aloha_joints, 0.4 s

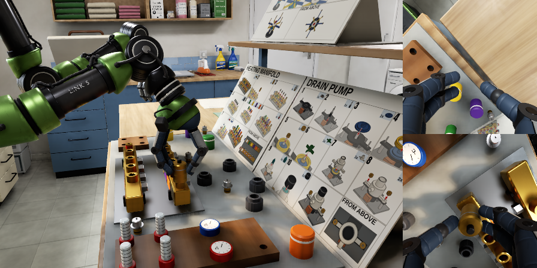R joints -19 3 109 -29 -83 -136, 509 -130 109, -1 0 -100, -87 49 1, 27, tips 0 -24 145, 12 20 147, -12 20 147. L joints 25 10 109 -12 -80 -163, 513 449 160, 0 0 -100, 72 70 -1, 28, tips 0 23 145, 12 -22 146, -12 -22 146. Torso joints 736. Base. Camera 404 -755 377, 23 93 -30, 97 -25 -2
[0.440, 0.174, 1.894, -0.209, -1.403, -2.848, 0.22, 0.000, 0.023, 0.145, 0.012, -0.022, 0.146, -0.012, -0.022, 0.146, -0.327, 0.047, 1.894, -0.499, -1.455, -2.375, 0.21, 0.000, -0.024, 0.145, 0.012, 0.020, 0.147, -0.012, 0.020, 0.147, 0.736, 0.000, 0.000, 0.000]

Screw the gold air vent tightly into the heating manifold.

[0.439, 0.175, 1.891, -0.210, -1.402, -2.848, 0.22, 0.000, 0.023, 0.145, 0.012, -0.022, 0.147, -0.012, -0.022, 0.147, -0.265, 0.002, 1.945, -0.246, -1.291, -2.779, 0.18, 0.000, -0.022, 0.144, 0.012, 0.014, 0.147, -0.012, 0.016, 0.146, 0.736, 0.000, 0.000, 0.000]
